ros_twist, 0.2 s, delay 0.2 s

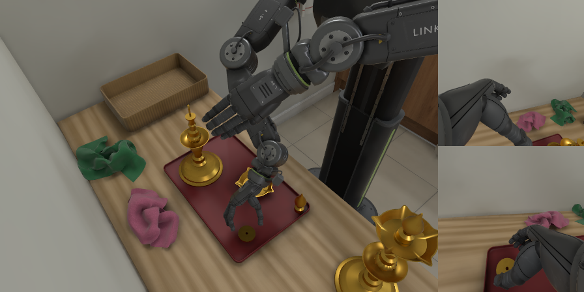R 563 105 913, 28 54 -80, 87 -50 -3, 62, tips 12 2 104, 18 76 106, 3 76 105, -10 77 103, -22 75 92. L 573 82 1320, 5 -64 -77, -100 -9 1, 81, tips 13 10 103, 18 -89 104, 3 -90 105, -11 -90 102, -24 -88 86. Base. Camera 815 431 1696, -34 -57 -75, -80 59 -8

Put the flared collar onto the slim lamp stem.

right_twist: {linear: {x: 0.000, y: 0.000, z: 0.000}, angular: {x: 0.00, y: 0.00, z: 0.00}}
right_gripper: {position: 0.062}
right_thumb: {thumb_x: 0.000, thumb_y: 0.000, thumb_z: 0.000}
right_index: {index_x: 0.000, index_y: 0.000, index_z: 0.000}
right_middle: {middle_x: 0.000, middle_y: 0.000, middle_z: 0.000}
right_ring: {ring_x: 0.000, ring_y: 0.000, ring_z: 0.000}
right_little: {little_x: 0.000, little_y: 0.000, little_z: 0.000}
left_twist: {linear: {x: 0.000, y: -0.002, z: 0.000}, angular: {x: 0.00, y: 0.00, z: 0.00}}
left_gripper: {position: 0.081}
left_thumb: {thumb_x: 0.000, thumb_y: 0.000, thumb_z: 0.000}
left_index: {index_x: 0.000, index_y: 0.000, index_z: 0.000}
left_middle: {middle_x: 0.000, middle_y: 0.000, middle_z: 0.000}
left_ring: {ring_x: 0.000, ring_y: 0.000, ring_z: 0.000}
left_little: {little_x: 0.000, little_y: 0.000, little_z: 0.000}
cmd_vel: {linear: {x: 0.000, y: 0.000}, angular: {z: 0.00}}
